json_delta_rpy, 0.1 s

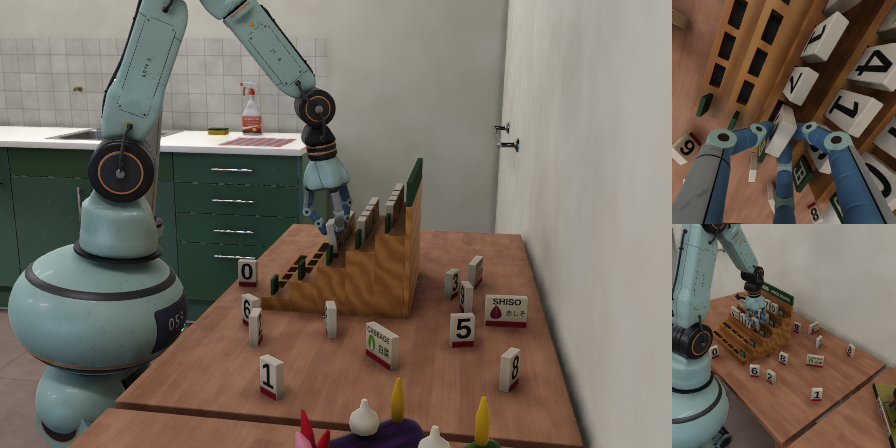R 354 155 982, 15 10 -98, 99 -4 14, 18, tips 0 -21 147, 13 8 147, -12 8 146. Base. Camera 613 -1229 1333, -18 96 -24, 98 18 0

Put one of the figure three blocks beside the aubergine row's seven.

{"arm": {"position": {"x": 0.0, "y": -0.3, "z": -1.1}, "rotation": {"roll": 0.7, "pitch": 0.4, "yaw": 0.2}, "grip": 0.02}}
